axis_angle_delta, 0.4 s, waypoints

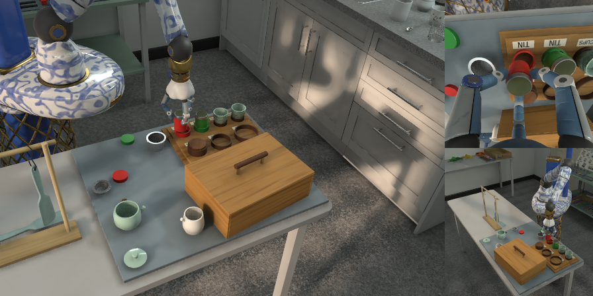R 421 124 114, 1 -1 -100, 94 34 0, 40, tips 0 -28 146, 25 15 146, -24 13 147. Base. Camera 997 -916 979, -28 71 -64, 91 42 6

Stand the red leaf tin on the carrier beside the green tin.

position: -0.1 1.7 -0.7; rotation: 1.00 0.02 0.05 0.3; gripper: 2.5; thumb: 0.0 1.0 -0.3; index: -1.3 -0.8 -0.5; middle: 1.3 -0.7 -0.5
base: 0.0 0.0 0.0
